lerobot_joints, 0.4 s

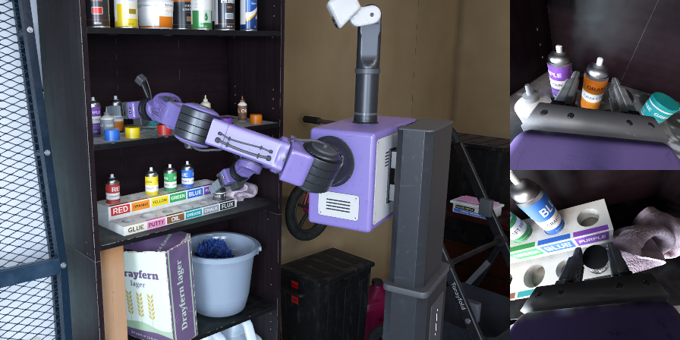R joints 74 35 94 104 -12 104 57, 622 -133 933, 78 -24 -58, -29 -96 0, 44. L joints 114 34 71 79 16 44 73, 783 164 1220, 99 -7 -9, -7 -100 0, 55. Torso joints 726. Base. Camera -499 1412 1422, 52 -83 -22, -85 -53 0
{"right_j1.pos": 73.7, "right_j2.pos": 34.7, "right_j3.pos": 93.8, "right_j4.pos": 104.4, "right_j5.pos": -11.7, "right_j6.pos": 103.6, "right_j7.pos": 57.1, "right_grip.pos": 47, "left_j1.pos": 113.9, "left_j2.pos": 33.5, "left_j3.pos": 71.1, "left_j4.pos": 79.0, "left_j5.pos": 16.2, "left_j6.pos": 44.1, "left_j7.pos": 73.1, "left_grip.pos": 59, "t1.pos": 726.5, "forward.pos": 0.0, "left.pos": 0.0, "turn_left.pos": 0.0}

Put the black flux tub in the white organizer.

{"right_j1.pos": 72.0, "right_j2.pos": 34.4, "right_j3.pos": 92.9, "right_j4.pos": 103.4, "right_j5.pos": -12.8, "right_j6.pos": 101.9, "right_j7.pos": 59.0, "right_grip.pos": 36, "left_j1.pos": 111.2, "left_j2.pos": 29.4, "left_j3.pos": 72.0, "left_j4.pos": 70.5, "left_j5.pos": 18.2, "left_j6.pos": 39.0, "left_j7.pos": 73.2, "left_grip.pos": 59, "t1.pos": 726.5, "forward.pos": 0.0, "left.pos": 0.0, "turn_left.pos": 0.0}
